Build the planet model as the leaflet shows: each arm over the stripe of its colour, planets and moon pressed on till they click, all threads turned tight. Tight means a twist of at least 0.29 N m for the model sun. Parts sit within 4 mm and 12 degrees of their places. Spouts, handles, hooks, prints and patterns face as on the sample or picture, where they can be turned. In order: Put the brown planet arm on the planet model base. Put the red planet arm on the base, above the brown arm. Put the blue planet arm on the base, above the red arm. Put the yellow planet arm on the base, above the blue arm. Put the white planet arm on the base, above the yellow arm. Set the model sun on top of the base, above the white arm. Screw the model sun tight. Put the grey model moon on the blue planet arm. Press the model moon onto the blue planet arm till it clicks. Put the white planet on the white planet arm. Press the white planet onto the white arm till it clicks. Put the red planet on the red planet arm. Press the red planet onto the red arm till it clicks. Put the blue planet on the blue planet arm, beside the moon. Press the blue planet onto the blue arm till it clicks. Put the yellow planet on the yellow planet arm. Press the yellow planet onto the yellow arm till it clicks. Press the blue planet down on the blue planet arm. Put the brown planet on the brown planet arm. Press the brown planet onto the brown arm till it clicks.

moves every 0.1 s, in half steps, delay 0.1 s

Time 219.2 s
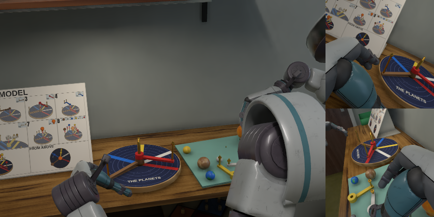C524 R575661561477573436405498531024t522527653i522589655m509554593e716647549 L456666493551561560573505432119t521514652i530370654m506370654e508702372

R583560511486518501500e577508435
R564568503487516502500
R542570498490514501500
R518546496494508499500
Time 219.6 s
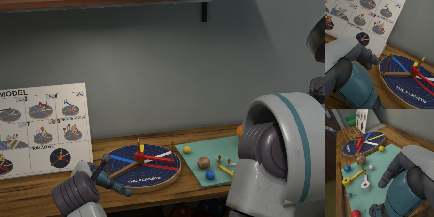C524 R592673563467566433410501544024t522527653i522589655m509554593e733649535 L456666492551561560573505432119t521514652i530370654m506370654e508702372

hold
R498500499
R500500500
R500502500
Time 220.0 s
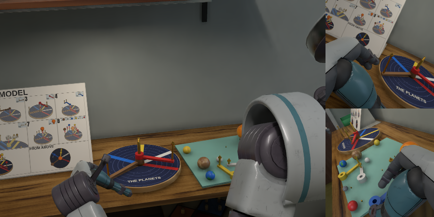C524 R594679562465564432412502547024t522527653i522589655m509554593e735651531 L456666493551561560573505432119t521514652i530370654m506370654e508702372

R495516493
R489530483
R488534480501500503500
R491526484
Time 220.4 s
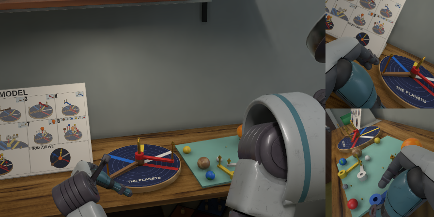C524 R593682560465565432412502547024t522527653i522589655m509554593e735652531 L456666493551561560573505432119t521514652i530370654m506370654e508702372

R494514490500500500500
hold
hold
hold
